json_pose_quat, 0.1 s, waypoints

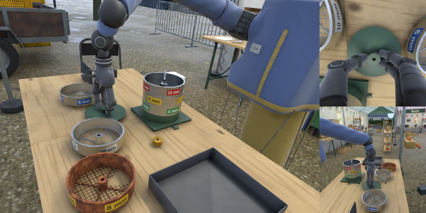R 868 -116 34, -1 1 -100, 14 -99 -1, 31, tips 0 -27 176, 15 26 178, -15 26 178. Camera 1049 622 445, -45 -76 -46, -88 46 9
{"arm": {"position": [0.868, -0.116, 0.034], "rotation": [0.003, -0.997, -0.072, 0.007], "gripper": 0.031, "thumb": [0.000, -0.027, 0.176], "index": [0.015, 0.026, 0.178], "middle": [-0.015, 0.026, 0.178]}}

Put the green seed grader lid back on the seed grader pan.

{"arm": {"rotation": [0.007, -0.997, -0.072, 0.005], "gripper": 0.008, "thumb": [0.000, -0.004, 0.167], "index": [0.015, 0.007, 0.172], "middle": [-0.015, 0.008, 0.172]}}
